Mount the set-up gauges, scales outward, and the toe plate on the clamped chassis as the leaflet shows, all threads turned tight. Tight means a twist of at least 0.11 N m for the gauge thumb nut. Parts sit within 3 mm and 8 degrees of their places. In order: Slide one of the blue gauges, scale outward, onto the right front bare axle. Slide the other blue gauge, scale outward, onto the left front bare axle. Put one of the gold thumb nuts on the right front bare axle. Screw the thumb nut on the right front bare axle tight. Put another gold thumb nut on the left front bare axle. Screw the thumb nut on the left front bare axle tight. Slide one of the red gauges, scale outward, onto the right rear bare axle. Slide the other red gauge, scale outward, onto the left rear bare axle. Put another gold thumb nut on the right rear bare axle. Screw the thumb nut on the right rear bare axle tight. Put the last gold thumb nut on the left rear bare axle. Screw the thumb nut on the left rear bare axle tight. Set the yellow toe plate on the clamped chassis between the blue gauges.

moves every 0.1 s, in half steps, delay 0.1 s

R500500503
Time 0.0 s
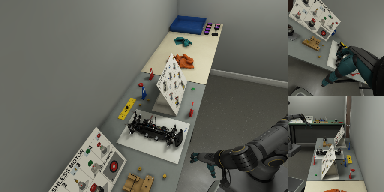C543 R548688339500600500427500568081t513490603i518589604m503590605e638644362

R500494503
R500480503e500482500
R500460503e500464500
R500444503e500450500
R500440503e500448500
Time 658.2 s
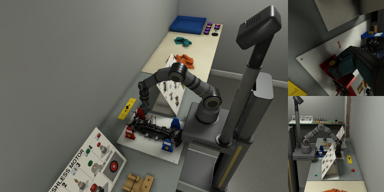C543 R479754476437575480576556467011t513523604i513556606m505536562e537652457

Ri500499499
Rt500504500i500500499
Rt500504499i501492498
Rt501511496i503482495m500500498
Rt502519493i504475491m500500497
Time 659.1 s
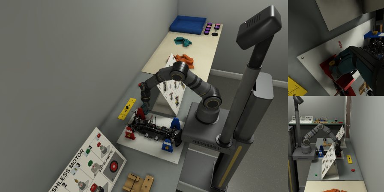C543 R480754475436574480576557468005t513527604i515552606m505536558e538651456

R493494508475500437500
R490494507471500430500
R489496505472500431500t504520492m500500498
R491498504477500447500
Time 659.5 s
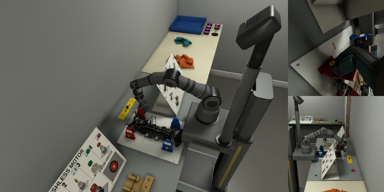C543 R479754476467589468590520462004t512528604i513553606m505536556e529665460

R493500503484500461500
R496502502490500478500m500501498
hold
hold
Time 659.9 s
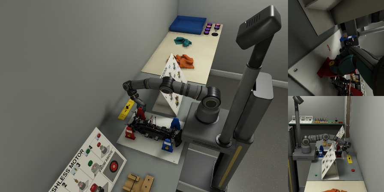C543 R479754476488590459592495461004t511529603i513553606m505537553e524685468

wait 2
Rt503509497i502487496
Rt501500500i500499500
Rt500499500i500501500
Rt500499500i500501500
Rt500498500i500501499
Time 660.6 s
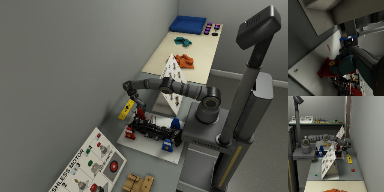C543 R479754476488590459592495461007t511527603i513555606m505538553e524686468

Rt500497500i500502499
Rt501492500i500506499m500499504
Rt501491501m500500505
Rt501492501i500503500m500500505
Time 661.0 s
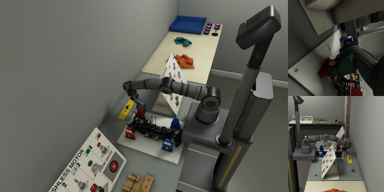C543 R479754476488590459592495461016t512520604i513560605m505537556e524686468

Rt501497501m500500505
R501496502t501500500i500499500m500500504
R502490504t500502500m500499503
R504480509m500500502
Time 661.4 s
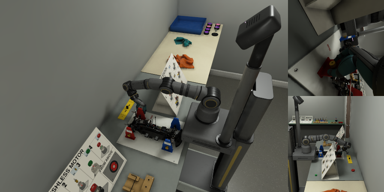C543 R479754476488590459592495461019t513517604i513561605m505537561e524686468

R505468515
R507458519
R509454518
R508458516
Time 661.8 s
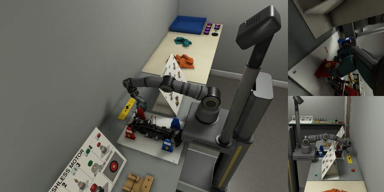C543 R480747479488590459592495461017t513519604i513560605m505537562e525681469

R506468513
R504480509
hold
hold
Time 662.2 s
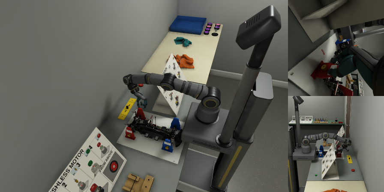C543 R481743481488590459592495461017t513519604i513560605m505537562e526679470

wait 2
Rt500497501i500504501m500500504
Rt500488502i501513502m499504520
Rt500479501i502520501m498524537
Rt500476498i505521498m498544536
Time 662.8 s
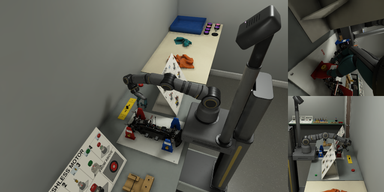C543 R481743481488590459592495461030t512511606i513569607m505537576e526679470

Rt500482497i504516497m499543521
Rm501531506
Rm500516500
hold
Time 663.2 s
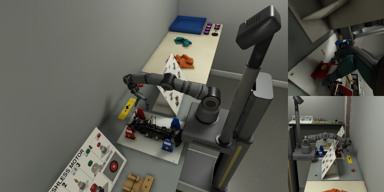C543 R481743481488590459592495461081t512490603i517588605m503585606e526679470

hold
R495500503503490505500t500507501i500497501m500497500
R487500506505478511500t500513501i500492501m500491500
R476502511511462519500t500515501i500489501m500488500
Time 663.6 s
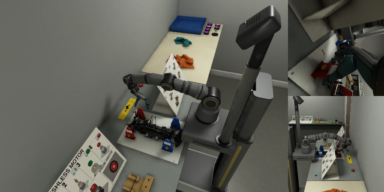C543 R480743481488590459593497464081t512493604i517587605m503588605e526679469

R469504515514452524500t500512500i501488500m500488500
R466506516515442526500t500512500i501489500m500488500
R468506517514438524500t500507500i500489500m500488500
R468506517513436523500t500508500i500489500m500489500
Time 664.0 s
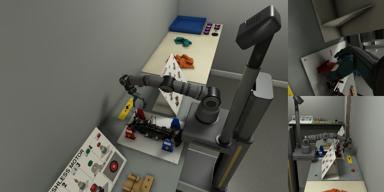C543 R474744484487592463599514499047t512511605i518570606m503570605e524682466

R467504515513436518500t500504500i500499500m501500500
R467504515512436516500t501512498i500496499m500499499
R467504515511436515500t500502500i500497500m500497500
R467504515510434513500t500504499i500494499
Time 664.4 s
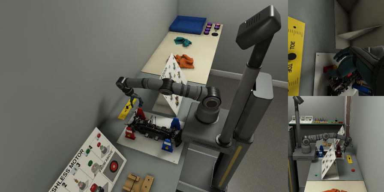C543 R468745487491593465589523539033t513519604i518564605m503566605e523684463

R467504514511434510500t500497500i500499500m500499500
R468506513511434508500t500497500m500499500
R468504513512434506500t500497501
R469504515511434504500
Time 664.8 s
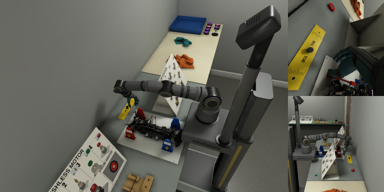C543 R464746489499595468568524569034t513517604i518562605m503564605e522684460

R469504515510434502500
R470504512511434499500
R470504512512434497500
R472504511512432497500
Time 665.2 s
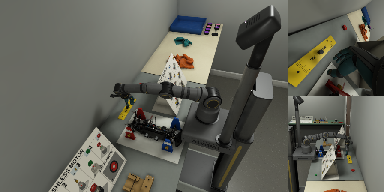C543 R458747491512597478530518594035t513516605i518563605m503563605e522683455

R472504511514432496500
R472504511513434494500
R471504509514434493500
R471506509514436491500
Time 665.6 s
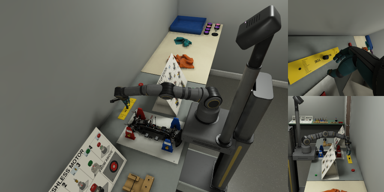C543 R454748493521597491494511599035t513516605i518563605m503563605e522681452

R473504508515436491500
R474504510517436490500
R476504509517438490500
R481504507514450491500
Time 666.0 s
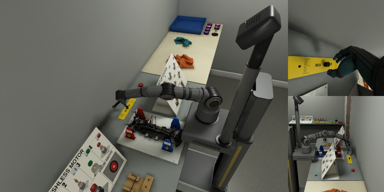C543 R449749496527596510456503590035t513516605i518563605m503563605e522679448

R486502504509464496500
R493500503505480497500
hold
hold
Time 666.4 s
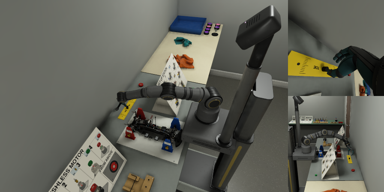C543 R446750496527594521438500579035t513516605i518563605m503563605e523677447

R501500502
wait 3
R504504505
R507510506
R513520509499502503500
